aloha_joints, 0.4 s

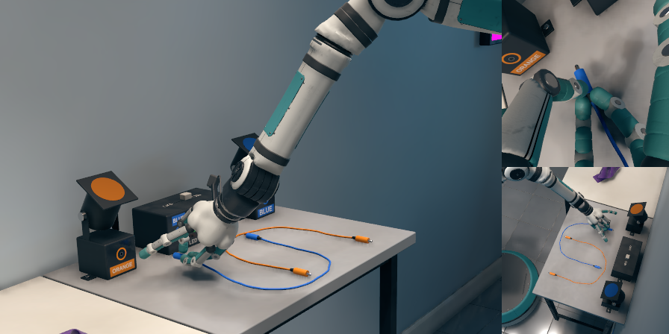R joints -21 66 83 73 -27 136, 779 168 893, 70 -19 -69, -67 18 -72, 6, tips 0 -9 142, 94 -30 143, 9 8 144, -9 8 144, -93 -30 143. Torso joints 817. Base. Camera 81 1408 1399, 40 -89 -23, -92 -40 -3
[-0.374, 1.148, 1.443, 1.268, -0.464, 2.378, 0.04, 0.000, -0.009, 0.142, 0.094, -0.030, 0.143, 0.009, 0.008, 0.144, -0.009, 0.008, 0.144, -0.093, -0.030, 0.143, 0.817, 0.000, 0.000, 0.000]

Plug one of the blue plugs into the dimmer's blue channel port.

[-0.375, 1.143, 1.445, 1.276, -0.464, 2.370, 0.00, 0.000, -0.008, 0.142, 0.089, -0.029, 0.145, 0.004, 0.006, 0.142, -0.004, 0.006, 0.142, -0.089, -0.029, 0.145, 0.817, 0.000, 0.000, 0.000]
